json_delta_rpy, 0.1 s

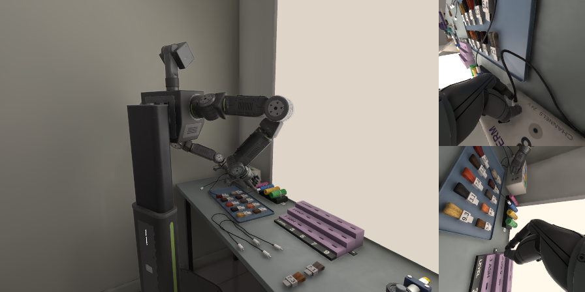R 177 -394 161, 22 -53 -82, 93 37 1, 0, tips 13 33 104, 15 42 105, 6 37 58, -8 34 51, -18 34 46. L 542 -81 52, 76 -23 -61, 52 78 36, 3, tips 15 -28 104, 15 -48 106, 6 -38 53, -9 -36 47, -19 -35 43. Base. Camera -735 -809 574, 81 56 -19, 56 -83 -2

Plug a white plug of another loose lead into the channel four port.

{"right": {"position": {"x": 0.3, "y": 0.0, "z": -0.1}}, "left": {"position": {"x": -1.4, "y": 0.3, "z": 0.1}, "grip": 0.00, "index": {"index_x": 0.0, "index_y": -1.0, "index_z": 1.1}}, "base": {"forward": 0.3, "left": -0.1, "turn_left": 0.0}}
